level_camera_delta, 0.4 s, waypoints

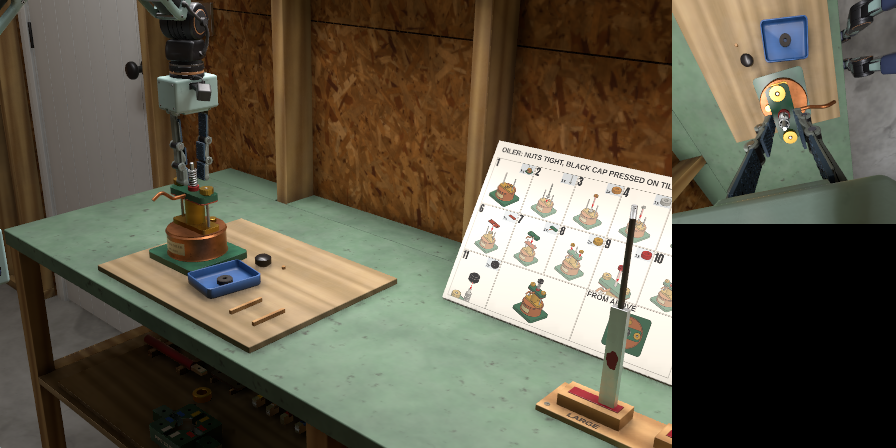R -276 459 1478, -1 100 -1, -70 -1 -71, 34. Base. Camera 650, 0 36 93, 100 0 0

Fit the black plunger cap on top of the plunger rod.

R500495500500500500508 B500500500
